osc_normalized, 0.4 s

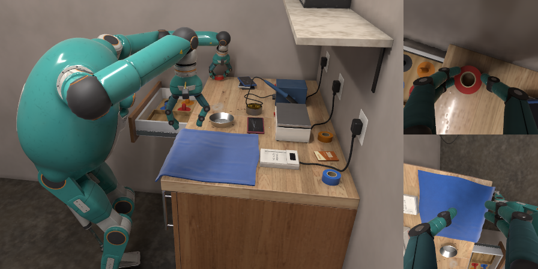R 380 -336 318, 0 -1 -100, -100 1 0, 50, tips 0 -34 145, 12 33 146, -12 33 146. L 590 526 168, -1 40 -92, 100 1 -1, 39, tips 0 26 145, 12 -26 145, -12 -35 146. Base. Camera 352 -1229 757, 7 88 -47, 100 -8 -1

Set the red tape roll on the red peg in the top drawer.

[0.000, 0.000, 0.000, 0.000, 0.000, 0.000, 0.20, 0.000, 0.000, 0.000, 0.000, 0.000, 0.000, 0.000, 0.000, 0.000, -0.399, -0.099, 0.092, 0.009, -0.034, 0.016, 0.62, 0.000, -0.012, -0.001, 0.000, -0.006, 0.006, 0.000, 0.015, 0.002, 0.000, 0.000, 0.000]
